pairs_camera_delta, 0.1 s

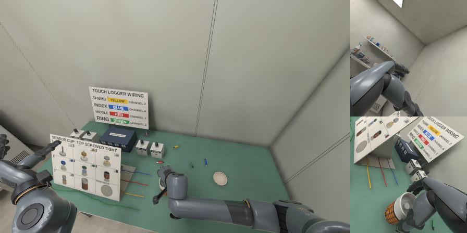R -51 335 648, 2 75 66, -46 -58 68, 79, tips 17 -2 123, 28 94 125, 6 94 125, -13 40 66. L -433 78 382, -25 -60 76, 90 15 41, 96, tips 17 13 122, 29 -106 123, 6 -107 125, -18 -107 121. Base. Camera 777, 0 -76 -65

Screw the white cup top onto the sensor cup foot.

R: position x=+0 y=-1 z=-1 rotation rx=-0.5 ry=-19.0 rz=-15.5 thumb thumb_x=+0 thumb_y=+0 thumb_z=+0 index index_x=+0 index_y=+0 index_z=+0 middle middle_x=+0 middle_y=+0 middle_z=+0 ring ring_x=+0 ring_y=+0 ring_z=+0 | L: rotation rx=+0.0 ry=+0.0 rz=-0.1 | base forward=+0 left=+0 turn_left=+0.0
